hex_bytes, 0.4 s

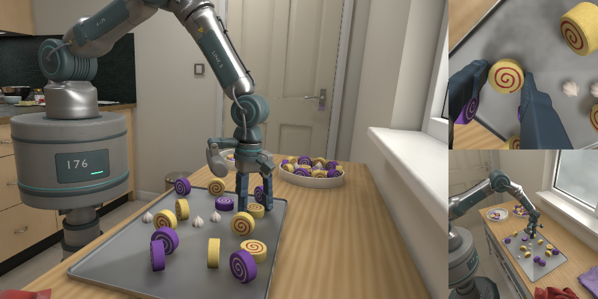R 62 315 675, -1 100 0, -95 -1 -32, 53. Base. Camera 335, 1 23 97, 100 -3 0

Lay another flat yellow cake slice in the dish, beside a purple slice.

7FE7FB80F800800800730800800800
